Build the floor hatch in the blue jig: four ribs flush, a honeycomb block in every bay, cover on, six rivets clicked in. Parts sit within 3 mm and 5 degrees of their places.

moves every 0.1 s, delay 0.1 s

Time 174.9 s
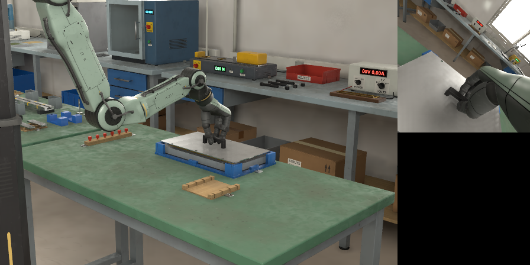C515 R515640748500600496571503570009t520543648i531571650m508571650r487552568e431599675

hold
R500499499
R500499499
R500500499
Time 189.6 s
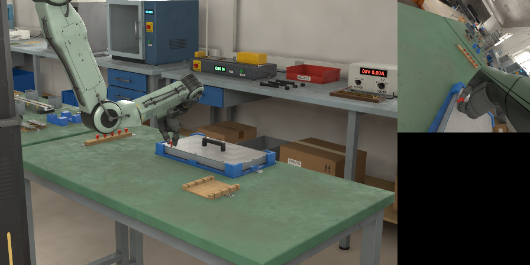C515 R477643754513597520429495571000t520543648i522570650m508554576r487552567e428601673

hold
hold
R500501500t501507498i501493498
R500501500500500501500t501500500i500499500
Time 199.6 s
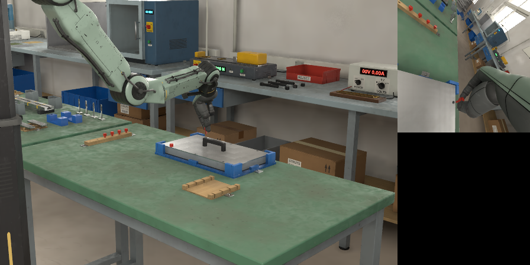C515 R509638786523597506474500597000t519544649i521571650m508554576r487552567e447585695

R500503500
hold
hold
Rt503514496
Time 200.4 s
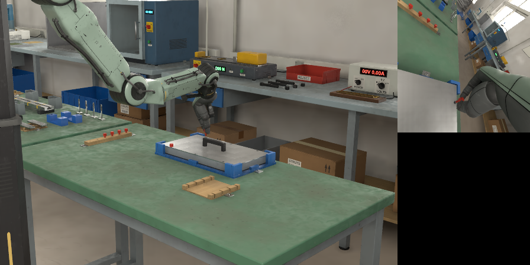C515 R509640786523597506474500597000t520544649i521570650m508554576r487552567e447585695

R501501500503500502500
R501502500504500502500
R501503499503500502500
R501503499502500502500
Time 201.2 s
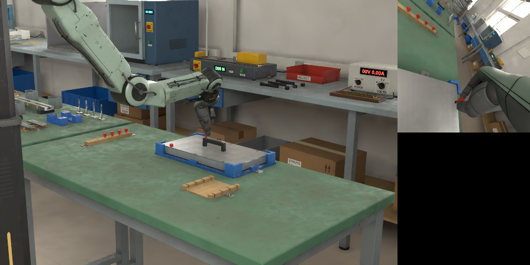C515 R510642786519597512474493596000t520544649i521570650m508554576r487552567e448585694

R500505500
R500505500
R500504500
hold
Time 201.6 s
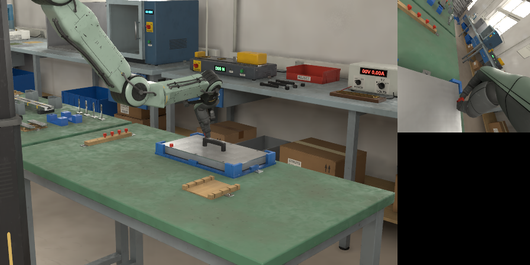C515 R510643786519597512474493596000t520544649i521570650m508554576r487552567e448585694

R500500500
hold
hold
hold
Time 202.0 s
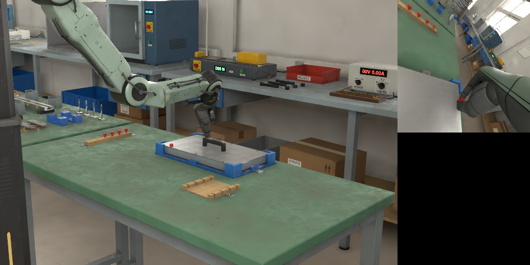C515 R510643786519597512474493596000t520544649i521570650m508554576r487552567e448585694

hold
hold
Rt502512496i502488496
Rt501505499i501495499
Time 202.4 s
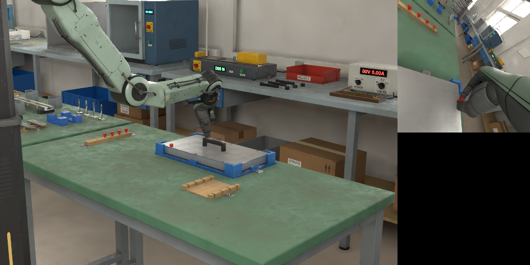C515 R510643786519597512474493596000t520544649i521570650m508554576r487552567e448585694

Rt500499500i500501500
hold
Rt500499500
Rt500499500i500500499
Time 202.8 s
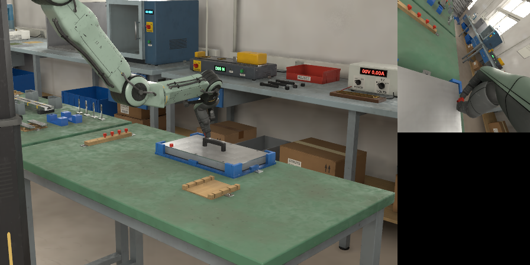C515 R510643786519597512474493596002t520542649i521572651m508554576r487552567e448585694

Rt500497500i499502500
Rt500492500i499506500m500500502r500499503
Rt500491500i499507500m500501505r500498506
Rt500492500i499503500m500500506r500499506
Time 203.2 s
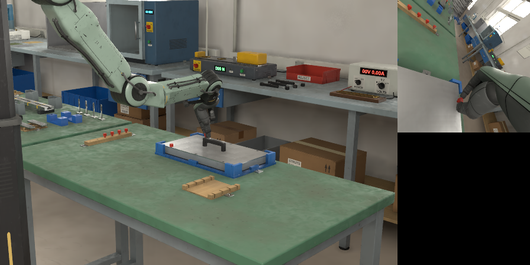C515 R510643786519597512474493596005t519540649i521575650m508554576r487552568e448585694

Rt500494500m499498509r500499507
Ri500498500r500499506
R500500500m500500503r500498505
R499493500t501499500m500500503
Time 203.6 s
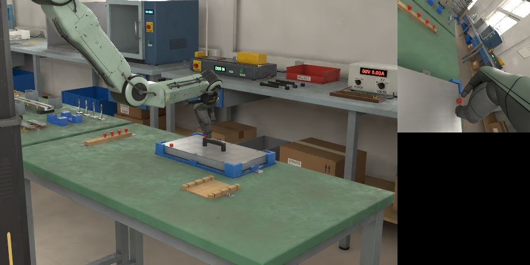C515 R510643786519597512474493596013t519532649i520578650m508552586r487550577e448585694

R500486500499500501500t501500500
R502487498494500504500t500503500r500500501
R503492495489500507500m500500502
R504496494485500510500t500503500
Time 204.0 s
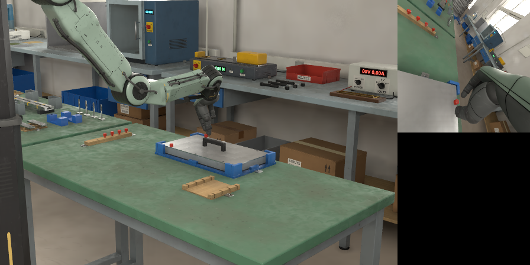C515 R510639786517598509474496597013t520532649i520577650m508552588r487548579e449583695

R505500494484500511500
R503502496489501507500
R501504498
R499505499
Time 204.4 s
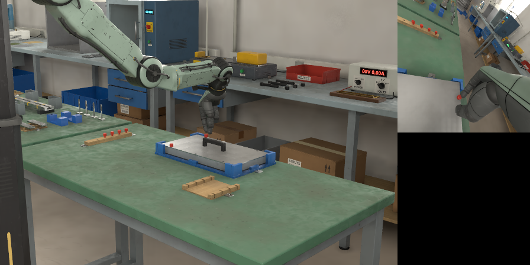C515 R511639783503599489474512596011t520535649i520577650m508552590r487549580e458571704

R500505500
R500508500
R500510499
R500512499i500503500
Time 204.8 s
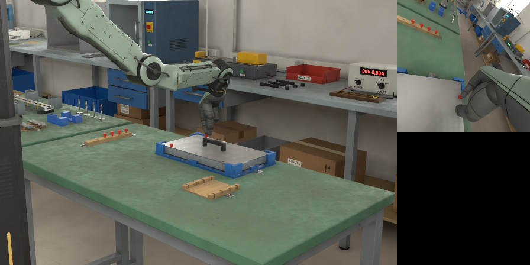C515 R511640783503599489475511596009t520535649i521575650m508552590r487549580e459571704

R500514498
R500515497i499505501
R500516496i499507502
hold
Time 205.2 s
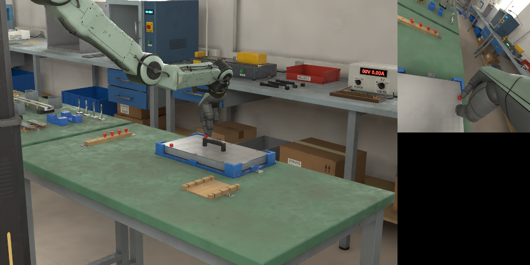C515 R511641783503599490475510596008t520535649i522573648m508552590r487549580e459570704

Ri498509503
Ri498510503
Ri498511504
R500515496t499498500i497514503
R499507497t500495500i497519503
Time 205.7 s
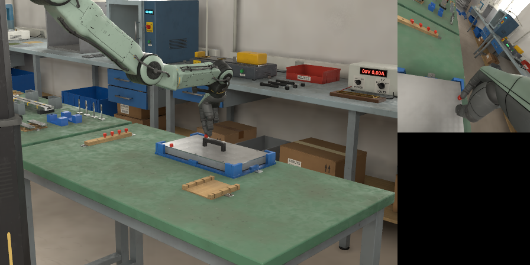C515 R511641783503600491475510596008t520535649i521573649m508552590r487549580e459570704

R497497498497499500500t500495500i497520502
R484489503499497499500i497520502
R469484507501495498500i499505500
R456485509502494497500i501493499
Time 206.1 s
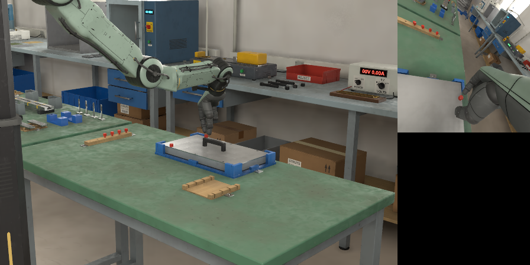C515 R509639783503599489473511596023t519530649i519592651m508552590r487549580e456573703

R446491511502492497500i501490499
R440498513502491497500i501492499
R439501514503491498500
R438501514504491498500
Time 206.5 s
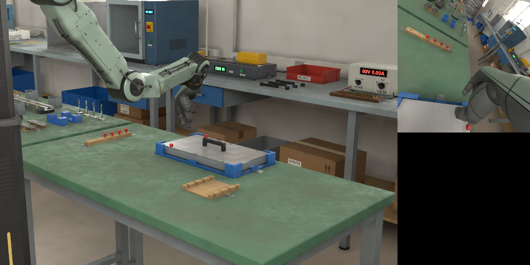C515 R486634788509599493463510592019t520530649i520585650m508552590r487549580e442584701

R437501514504490498500
R438500513504490498500
R439500513504491498500
R439501514504491499500
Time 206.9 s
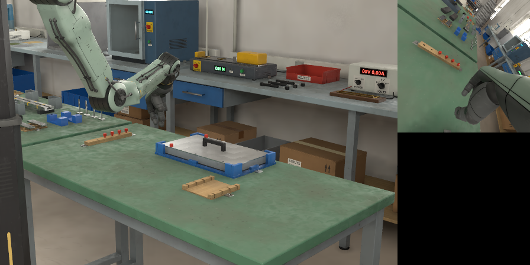C515 R459635795514599501450506586019t520530649i520583650m508552590r487549580e428591698

R439501514504491499500
R439500513504491499500
R439500512504491499500
R442502513504491499500
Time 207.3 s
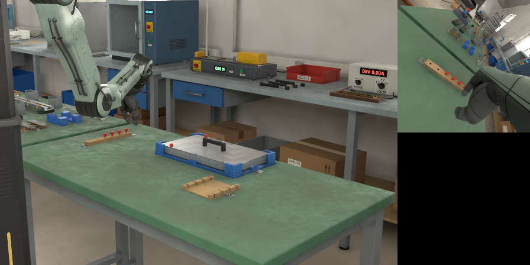C515 R432635801516598508439503579019t520530649i520583650m508552590r487549580e417595697

R446507512504491499500
R458512509503493499500
R478515505502497500500
R493515501
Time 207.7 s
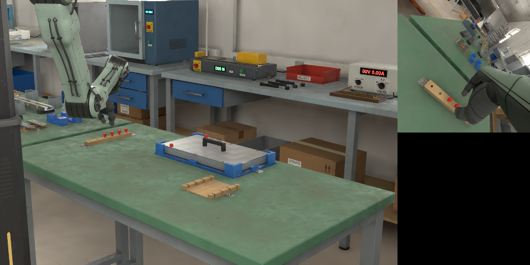C515 R409637807518597515430501571019t520530649i520583650m508552590r487549580e409596697

R499511499
R501506500
hold
hold
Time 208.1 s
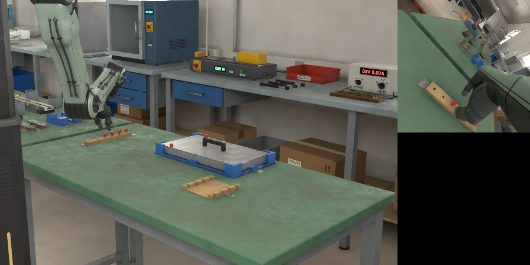C515 R408642807517597516429500571019t520530649i520583650m508552590r487549580e408596696

hold
hold
hold
R501505499500499500500t500502500i500496500
R501510498t500504500i501494500
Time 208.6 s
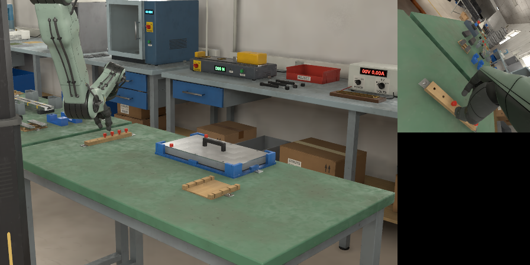C515 R408642807517597516429500571019t520530649i520583650m508552590r487549580e408596696

R501513499i501494500
R501514499t500504500i501494500
R501512499t500504500i501495500
R500508500501500500500t500504500i500495500
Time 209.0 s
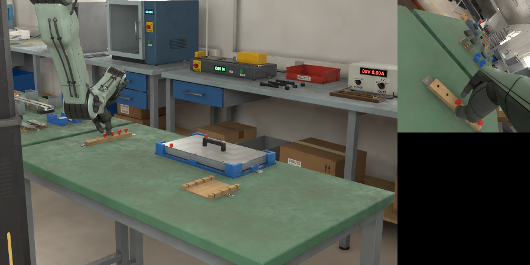C515 R408648807517597516429500570011t520534649i521576650m508552590r487549580e409597695

Rt500504500i500495500
R500501500t499504500i500495500
Rt500504500i501494500
Rt500505500i501494500
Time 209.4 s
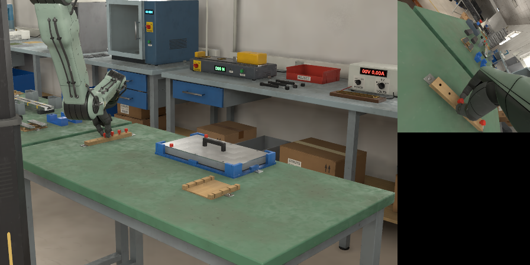C515 R408650807517597517429500570004t520538649i521570651m508552590r487549580e409597695

Rt501503499i501496498m500500499
Rt501508497i501491496m500500497r500500497
Rt501513495i502486494m500499496r500500496
Rt501514496m500500496
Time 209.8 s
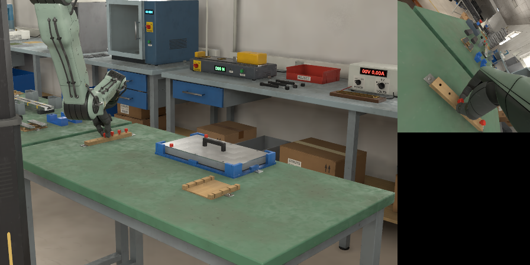C515 R408650807517597517429500570001t520540649i522568650m508552589r487549579e409597695

R500498499m500500496r500500497
R500494499m500500496r500500497
R500484500m500500496r500500497
R502474499m500500496r500500497
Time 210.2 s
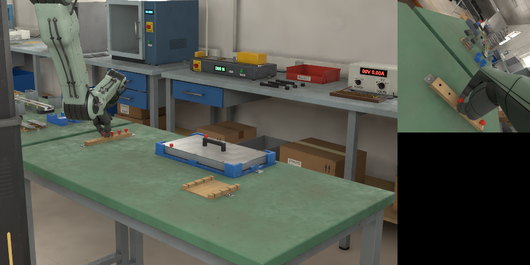C515 R408649807517597517429500570000t519541648i522568650m508552584r487549574e409597695

R511464491m500500496r500501497
R522461482
R536473471t502512496m500501497r500501497
R546489464
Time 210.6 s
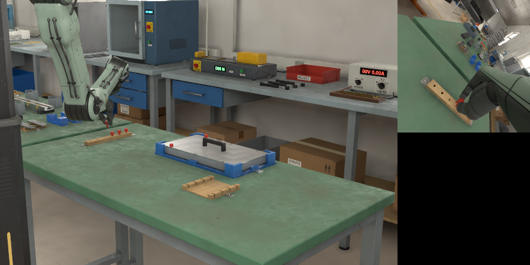C515 R413635803517597518429499570000t519541648i522568650m508552579r487549571e410597693

R550498460
R550500460m500501498r500502498
R550501460
R550501460
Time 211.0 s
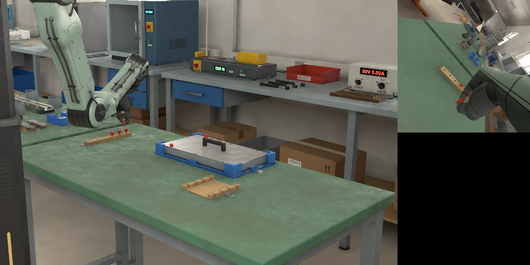C515 R433631786516597518429499570001t519541648i522568650m508554577r487550568e415601683

R550501460
R551501460
R551501459
R550501459
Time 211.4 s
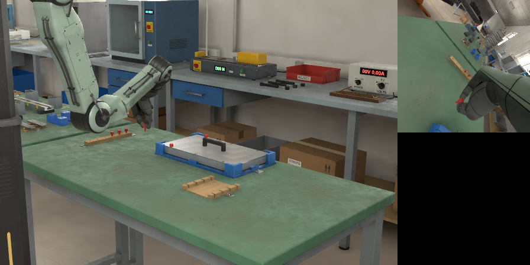C515 R455631769516597518429499570001t519541648i522568650m508554575r487552567e420602676

R550501460
R550501460
R550500459499501500500
R550501460
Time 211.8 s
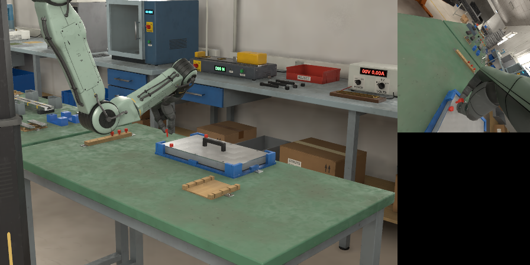C515 R476632751516597518429499570001t519541648i522568650m508554575r487552567e427601672

R548504462
R542508467
R527514478
R512517490
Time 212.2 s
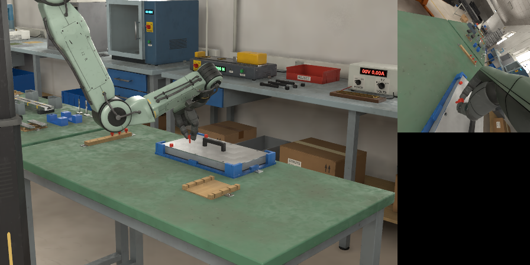C515 R496633734516597518429498571001t519541648i522568650m508554575r487552567e437598670

R504514497
R501508500499500499500
R500505500
hold
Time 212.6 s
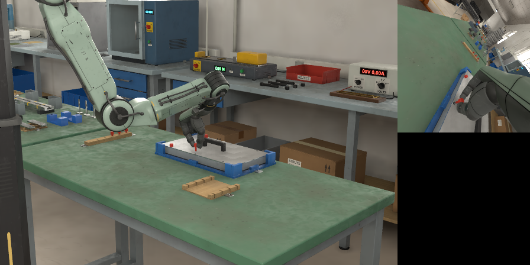C515 R499639732516597517429499571001t519541648i522568650m508554575r487552567e438598669

R500501500
hold
hold
hold
Rt503512497
